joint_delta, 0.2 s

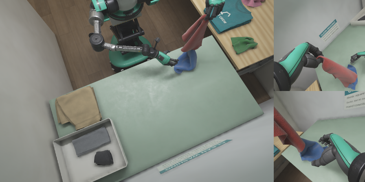R joints 108 24 -93 87 81 -25 77, 616 152 145, -14 80 -58, 98 20 5, 80, tips 15 -1 125, 21 94 125, 4 94 125, -13 95 122, -27 92 108. L joints 131 44 -54 65 78 -93 5, 610 292 470, 28 -9 -96, -92 27 -29, 0, tips 16 -44 123, 25 -57 126, 4 -56 125, -13 -50 121, -28 -52 110. Torso joints 136. Base. Camera 1059 -291 1206, -27 9 -96, 38 92 -2

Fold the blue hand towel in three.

R500500500500500500500499t500501500i500500500m500500500r500500500l499503499 Lt503472484i494520491m500510495r500500500l500500500 B500500500
